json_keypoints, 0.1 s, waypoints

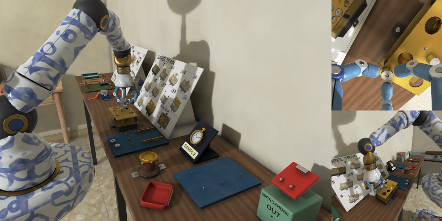R 437 356 929, 0 -1 -100, -100 -10 0, 25, tips 0 -20 132, 18 11 132, -18 11 132. Base. Camera 189 -604 1303, 39 84 -38, 90 -43 -1
{"arm": {"points": [437.4, 356.8, 1049.1, 459.6, 358.0, 929.1, 414.8, 353.5, 929.2], "thumb": [0.0, -20.3, 132.0], "index": [17.6, 10.6, 132.3], "middle": [-17.8, 10.5, 132.1]}, "base": [0.0, 0.0, 0.000]}

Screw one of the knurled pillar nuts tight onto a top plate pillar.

{"arm": {"points": [437.0, 357.1, 1049.6, 458.4, 364.5, 929.5, 415.9, 347.6, 929.6], "thumb": [0.0, -20.2, 132.0], "index": [17.8, 11.2, 132.2], "middle": [-17.7, 10.5, 132.2]}, "base": [0.3, 0.5, 0.000]}
